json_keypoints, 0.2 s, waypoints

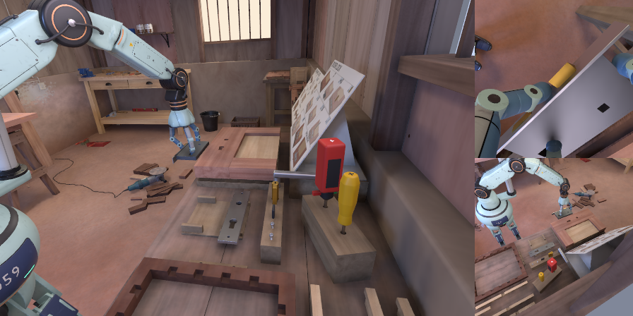R 311 531 56, 3 0 -100, 99 11 3, 78, tips 0 -11 145, 59 34 147, -53 31 147. Base. Camera 633 -343 417, -13 90 -42, 99 12 -6
{"arm": {"points": [306.5, 530.3, 175.6, 261.9, 525.2, 54.0, 359.1, 536.2, 57.3], "thumb": [0.0, -11.3, 145.5], "index": [58.9, 34.0, 147.1], "middle": [-53.3, 30.8, 146.6]}, "base": [0.0, 0.0, 0.000]}

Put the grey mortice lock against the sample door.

{"arm": {"points": [310.9, 550.5, 175.5, 274.3, 546.5, 54.0, 356.8, 556.1, 57.2], "thumb": [0.0, 6.6, 134.7], "index": [27.6, 16.6, 146.9], "middle": [-21.4, 13.6, 142.6]}}
